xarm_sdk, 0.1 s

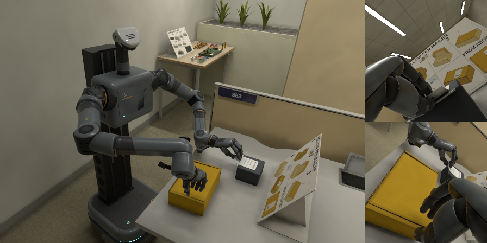R 624 -168 136, 0 0 -100, -8 100 0, 25, tips 17 26 123, 25 68 125, 6 67 125, -14 68 121. L 643 205 90, 77 15 -62, -61 -11 -78, 0, tips 17 -39 123, 24 -52 124, 6 -52 125, -13 -51 121. Base. Camera 1045 -814 875, -52 70 -49, 78 62 5
right.set_servo_cartesian([624.3, -168.2, 136.0, 179.8, -0.1, -175.5])
right.set_gripper_position(224)
right.move_thumb(17.1, 25.6, 123.2)
right.move_index(25.4, 67.6, 124.7)
right.move_middle(5.6, 67.2, 124.9)
right.move_ring(-14.5, 68.0, 121.2)
left.set_servo_cartesian([642.6, 205.4, 90.0, -128.4, 0.5, -79.3])
left.set_gripper_position(0)
left.move_thumb(16.7, -39.4, 123.1)
left.move_index(23.9, -52.3, 124.4)
left.move_middle(5.6, -52.4, 124.8)
left.move_ring(-12.9, -50.6, 121.0)
base.move(0.0, 0.0, 0.0)

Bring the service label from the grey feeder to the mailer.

right.set_servo_cartesian([624.1, -168.2, 136.2, 179.8, -0.1, -175.5])
right.set_gripper_position(226)
right.move_thumb(17.1, 25.4, 123.6)
right.move_index(25.3, 68.1, 124.8)
right.move_middle(5.6, 67.3, 124.4)
right.move_ring(-14.8, 67.9, 121.2)
left.set_servo_cartesian([640.0, 204.6, 101.8, -128.4, 0.3, -79.3])
left.move_thumb(18.6, -52.3, 118.5)
left.move_index(23.9, -46.1, 122.2)
left.move_middle(5.6, -48.2, 122.8)
left.move_ring(-12.9, -48.8, 120.3)
